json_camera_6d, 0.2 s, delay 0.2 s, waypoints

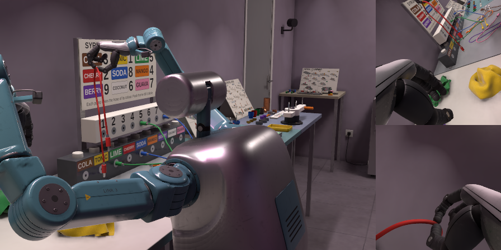R -309 -182 1424, -59 80 12, -80 -56 -22, 0, tips 18 37 106, 22 53 108, 6 45 63. L -378 46 991, 1 93 37, 15 36 -92, 25, tips 15 -27 124, 24 -67 125, 6 -67 125. Base. Camera 520, 0 -98 -18
{"right": {"position": [-0.309, -0.182, 1.424], "rotation": [0.107, 0.221, -0.969, -0.799, -0.561, -0.216], "gripper": 0.000, "thumb": [0.018, 0.037, 0.106], "index": [0.022, 0.053, 0.108], "middle": [0.006, 0.045, 0.063]}, "left": {"position": [-0.378, 0.046, 0.991], "rotation": [0.989, -0.060, 0.136, 0.148, 0.362, -0.921], "gripper": 0.025, "thumb": [0.015, -0.027, 0.124], "index": [0.024, -0.067, 0.125], "middle": [0.006, -0.067, 0.125]}, "base": [0.000, 0.000, 0.000]}

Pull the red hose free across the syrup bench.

{"right": {"position": [-0.306, -0.121, 1.436], "rotation": [0.118, 0.224, -0.967, -0.827, -0.517, -0.221], "gripper": 0.001, "thumb": [0.018, 0.046, 0.101], "index": [0.021, 0.045, 0.103], "middle": [0.006, 0.045, 0.063]}, "left": {"position": [-0.378, 0.046, 0.992], "rotation": [0.990, -0.060, 0.130, 0.143, 0.361, -0.921], "gripper": 0.025, "thumb": [0.015, -0.027, 0.124], "index": [0.024, -0.066, 0.125], "middle": [0.006, -0.066, 0.125]}, "base": [0.000, 0.000, 0.000]}
